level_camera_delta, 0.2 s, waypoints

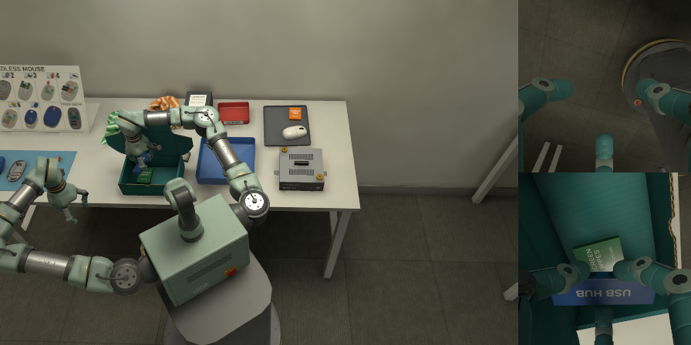R -473 1294 1028, 1 100 -1, -73 0 -68, 35, tips 0 -23 144, 18 7 144, -29 16 146. L -664 1240 769, 0 100 0, 68 0 73, 64, tips 0 40 147, 35 -20 146, -35 -20 146. Base. Camera 1413, -1 80 60, 100 1 0

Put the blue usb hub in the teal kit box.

R482500502501501501485t500504499i492502498m515492495 L501500500500500500501t500499500i500500500m500500500 B500500500
